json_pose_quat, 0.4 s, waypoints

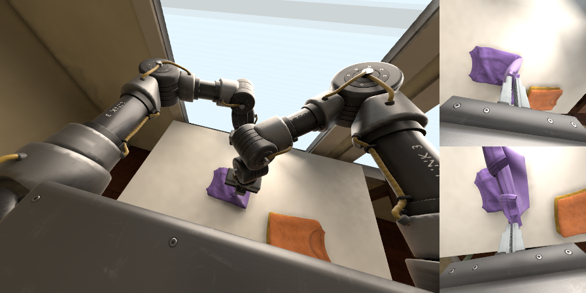R 330 -4 227, 6 5 -100, -3 -100 -5, 2. L 496 -2 226, -6 -17 -98, -3 -98 17, 7. Base. Head 14 54. Camera 121 18 783, 56 14 -81, 25 -97 0
{"right": {"position": [0.330, -0.004, 0.227], "rotation": [0.026, -0.999, 0.015, -0.028], "gripper": 0.002}, "left": {"position": [0.496, -0.002, 0.226], "rotation": [0.087, 0.996, -0.018, -0.030], "gripper": 0.007}, "base": [0.000, 0.000, 0.000], "head": [0.249, 0.950]}

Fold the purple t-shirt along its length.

{"right": {"position": [0.329, -0.020, 0.227], "rotation": [0.025, -0.998, 0.040, -0.028], "gripper": 0.004}, "left": {"position": [0.495, -0.027, 0.226], "rotation": [0.085, 0.995, -0.042, -0.030], "gripper": 0.006}, "base": [0.000, 0.000, 0.032]}
